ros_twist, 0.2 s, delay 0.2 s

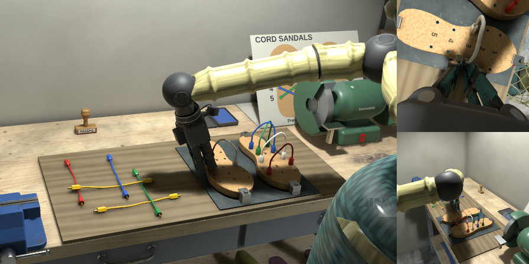R 757 -227 910, -10 -35 -93, -96 28 -1, 13. Camera -191 627 1652, 67 -58 -46, -62 -78 8

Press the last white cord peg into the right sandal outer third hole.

twist: {linear: {x: 0.001, y: -0.001, z: 0.010}, angular: {x: -0.01, y: 0.01, z: 0.00}}
gripper: {position: 0.028}
